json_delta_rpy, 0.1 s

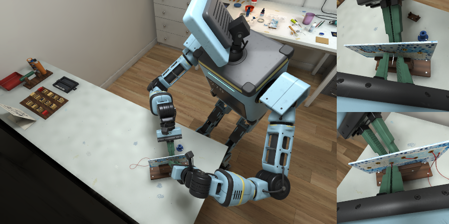R 519 82 933, 32 63 -71, 89 -46 0, 1. L 539 123 932, -1 -79 -62, -77 40 -49, 18. Base. Camera 731 407 1741, -34 -52 -78, -81 59 -4

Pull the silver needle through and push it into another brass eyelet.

{"right": {"position": {"x": -4.3, "y": -9.8, "z": -0.2}, "grip": 0.00}, "left": {"position": {"x": -1.9, "y": 2.4, "z": 1.4}}}
